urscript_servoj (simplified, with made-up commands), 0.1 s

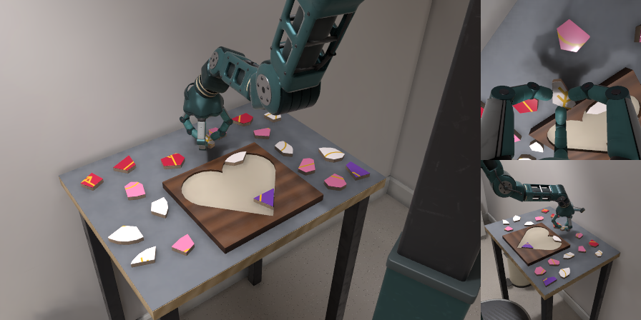R joints 32 16 64 27 -48 137, 478 -202 39, 0 0 -100, -100 1 0, 28, tips 0 -23 136, 19 11 136, -19 11 137. Torso joints 829. Base. Camera -137 568 731, 44 -66 -61, -83 -55 0
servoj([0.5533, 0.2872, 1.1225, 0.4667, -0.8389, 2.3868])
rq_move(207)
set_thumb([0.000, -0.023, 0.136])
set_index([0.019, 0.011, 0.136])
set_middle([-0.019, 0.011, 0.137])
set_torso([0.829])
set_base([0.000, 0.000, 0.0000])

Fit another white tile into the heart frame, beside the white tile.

servoj([0.6377, 0.1507, 1.3439, 0.4489, -0.9290, 2.4133])
rq_move(233)
set_thumb([0.000, -0.021, 0.134])
set_index([0.013, 0.007, 0.133])
set_middle([-0.014, 0.008, 0.133])
set_base([0.000, 0.000, 0.0004])
